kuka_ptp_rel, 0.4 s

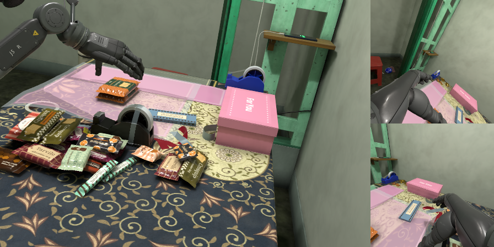R joints -19 49 55 134 56 -71 53, 395 -458 182, 47 28 -84, 75 -62 22, 96, tips 15 -12 123, 21 106 124, 4 106 125, -13 107 122, -28 104 102. L joints 79 42 -35 132 -124 77 -69, 472 54 384, 23 -87 -43, -97 -24 -3, 96, tips 15 12 123, 21 -106 124, 4 -106 125, -13 -107 122, -28 -104 102. Torso joints 176. Camera -33 -1336 480, 56 72 -40, 82 -56 13

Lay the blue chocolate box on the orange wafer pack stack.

R: PTP_REL {A1 4.12, A2 14.38, A3 -14.61, A4 -9.65, A5 -0.56, A6 9.30, A7 -8.73}
